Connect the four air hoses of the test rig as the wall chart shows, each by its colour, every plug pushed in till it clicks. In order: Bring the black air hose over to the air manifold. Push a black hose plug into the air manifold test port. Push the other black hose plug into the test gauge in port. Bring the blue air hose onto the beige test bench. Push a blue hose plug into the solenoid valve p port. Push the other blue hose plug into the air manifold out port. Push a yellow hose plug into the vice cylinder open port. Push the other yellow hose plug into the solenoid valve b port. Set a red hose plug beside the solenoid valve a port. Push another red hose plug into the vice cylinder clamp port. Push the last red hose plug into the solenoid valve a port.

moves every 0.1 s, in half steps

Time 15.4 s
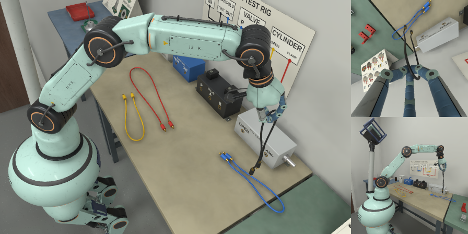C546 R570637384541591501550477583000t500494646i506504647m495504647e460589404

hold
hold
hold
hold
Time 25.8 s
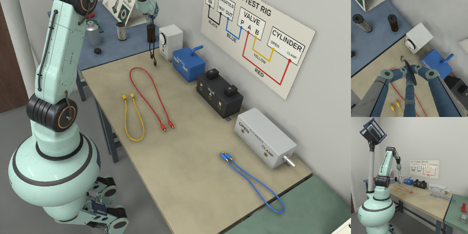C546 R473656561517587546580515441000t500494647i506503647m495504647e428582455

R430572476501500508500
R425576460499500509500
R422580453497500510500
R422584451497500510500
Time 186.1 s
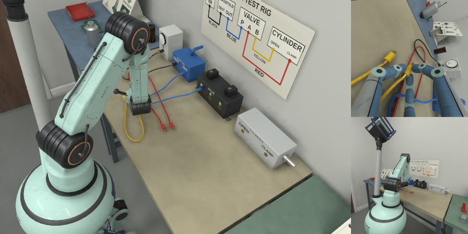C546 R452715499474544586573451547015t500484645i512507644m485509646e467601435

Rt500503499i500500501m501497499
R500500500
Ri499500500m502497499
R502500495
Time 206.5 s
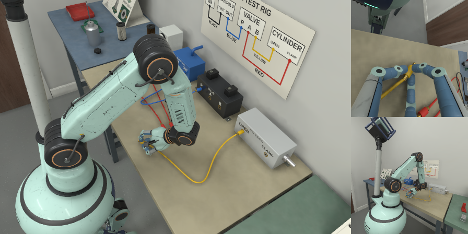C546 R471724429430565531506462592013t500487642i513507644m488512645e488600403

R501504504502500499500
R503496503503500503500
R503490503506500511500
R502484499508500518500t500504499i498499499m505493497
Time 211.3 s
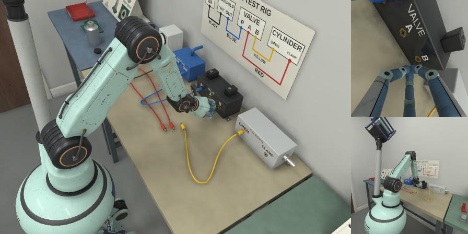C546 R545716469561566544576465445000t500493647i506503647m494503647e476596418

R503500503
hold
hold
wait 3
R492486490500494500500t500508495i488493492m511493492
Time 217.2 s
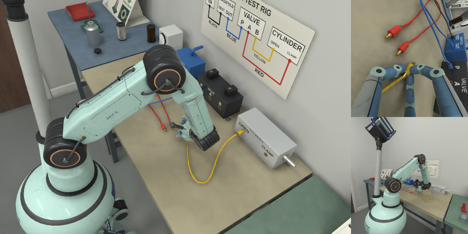C546 R513723451472560575571460558011t500484645i508505642m488509645e494606398

R501478496523500507500t500503500i504503503m500497500
R501472496524500509500t500502499i506503503m498497500
R501466497520500508500t500502499i503502501
R501468497517500507500m500497499
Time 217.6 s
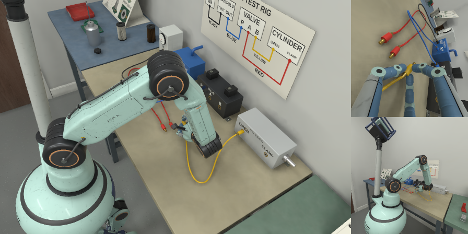C546 R513716450470546584574455551016t500484645i512507644m485509646e496608395

R499480498i499499500m502497499
R499494498
R500498500503500501500
R500500500
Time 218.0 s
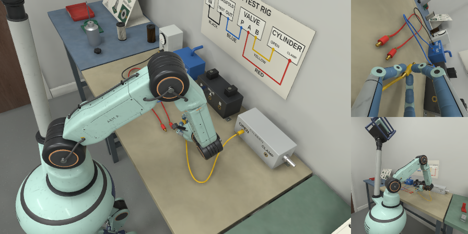C546 R513714450469542585574455549015t500484645i512506645m485509646e497608394

R500500500500500500500
Rm503498499
R505500507500506500500
R509502514500514500500m502498499
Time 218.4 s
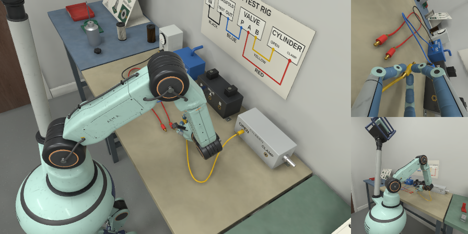C546 R514714451472542586576455547014t500484645i512506645m486509646e497608394

R513500519500522500500t500503499
R517500524500528500500
R520500527500532500500
R522498526498534501500
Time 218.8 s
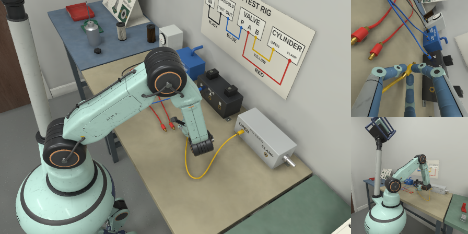C546 R519714457491542590584455530014t500485645i512506645m486510646e495606396

R521498524497536499500t500503499i498499499m504496498
R521500523497534499500t500504499i497499499m505496498
R522500522496534501500t500505498i496498498m506495497
R522500520496536501500t500504498i498499499m504496498
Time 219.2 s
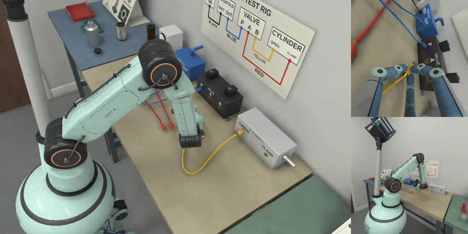C546 R524714461511544589589456511012t500485645i509505644m487510646e491603400

R521500518494536502500t500504498i498499499m504494497
R523498517494536502500t500505498i498499499m505494497
R523498517494534502500t500506497i497498498m506493496
R522500516493534505500
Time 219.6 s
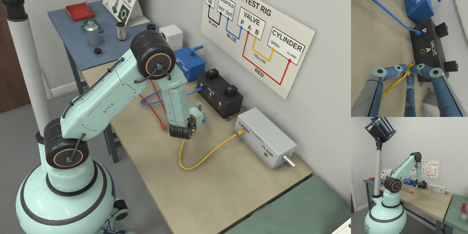C546 R530714465535549580590457487010t500486645i508504643m487510646e486600406

R524500515493534505500t500507497i497498499m507492496
R524500515493534505500i498499500
R525500512492534507500
R525498512492534507500
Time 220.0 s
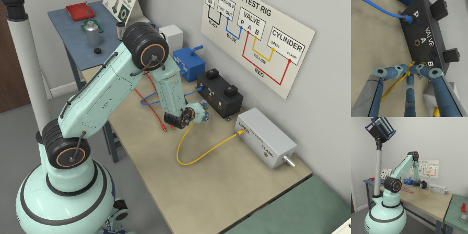C546 R536715467551556565586460467009t500486645i508504643m487510646e481597412

R527498510493534509500
R527502510493532509500
R524502509493530509500
R520500508493526511500
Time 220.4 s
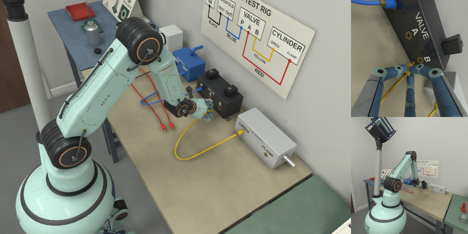C546 R542715469560563549578464450009t500486645i508504643m487510646e477596416

R515500506494518508500
R511500502498512505500
R507500502499508503500t500504498i503502501m503493497
R503500501498504501500
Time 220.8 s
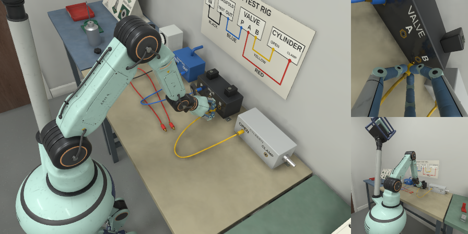C546 R544715469562566543575465444010t500486645i508504643m487510646e476596418

hold
Rt500503499i500501500m502494498
Rt500502499i500500501m501495498
hold
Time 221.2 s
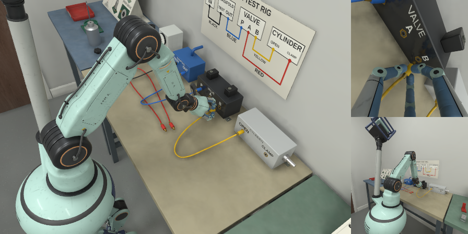C546 R544715469562566542575465444012t500486645i510506644m486510646e476596418

Rt500502499i501501500
Rt500503499i500500499
Rm502496499
hold
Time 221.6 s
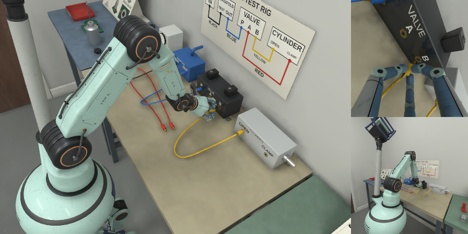C546 R544715469562566542575465444013t500485645i510506644m486510646e476596418

hold
Rt500502499
hold
hold
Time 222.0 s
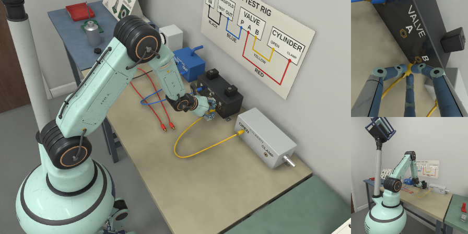C546 R544715469562566542575465444013t500485645i510506644m486510646e476596418

hold
hold
R506498504496508501500
R510498509494514502500t500503499m503496498
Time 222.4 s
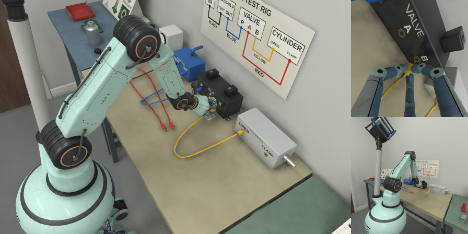C546 R545715469563567539573464442013t500485645i510506644m486510646e475596419

R510498511494516502500
R510498509494516502500
R505500507496510501500
R499500503498504501500m503496498
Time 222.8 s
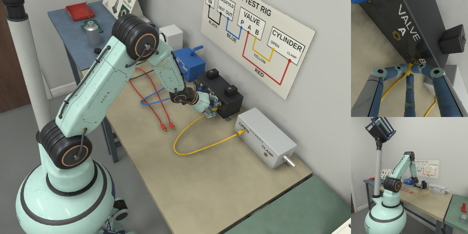C546 R547715471566569531568463437013t500485645i510506644m486510646e474596422

hold
R500500500i499499500m504495498
Rm503496498
hold
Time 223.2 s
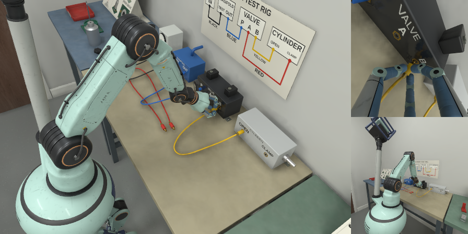C546 R547715471566569530568463437012t500485645i510506644m486510646e474596422

Rt500504498m504495498
Rt500505498i498499499m505494497
Ri497499499m506494497
Rt500506498
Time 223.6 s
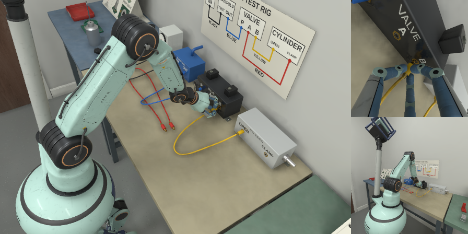C546 R547715471566569530568463437011t500486645i509505644m487510646e474596422

Rt500506497
hold
Ri499499500m505493496
hold
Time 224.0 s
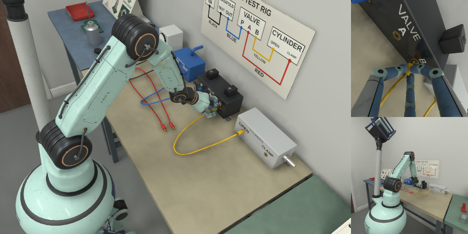C546 R547715471566569530568463437010t500486645i508505644m487510646e474596422

hold
R503500497
R507502495
R507504495
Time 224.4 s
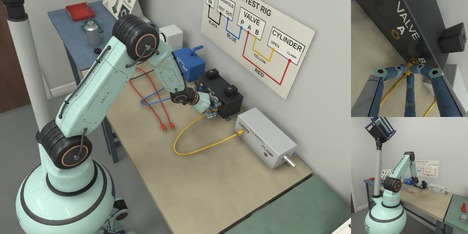C546 R548716470566569530568463437010t500486645i508505644m487510646e474597422

R506504498
R506502500i501500500m505492496
R505500502500502500500t500506497i500499500m506492496
R506498504500504500500t500507496i498499499m507491495
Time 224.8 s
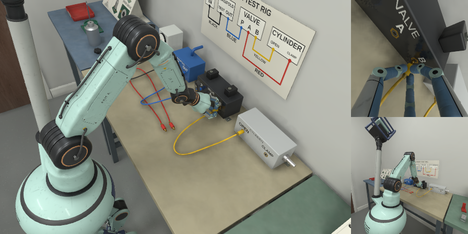C546 R548716470566569530568463436010t500486645i509505644m487509646e475597422

R507496508500504500500t500508496i497498499m509491495
R507496508500506500500t500509496i497498498
R507496508i495498497
R505500507499502498500t500502500i496498497m506497497
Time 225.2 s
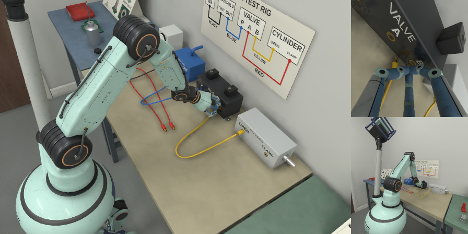C546 R549715472567569528565463434000t500492642i506504643m492503643e474597423

R503502503m505498498
R503502501t500497504i502501504m499502504
R504498501
Rt500499503m500501503
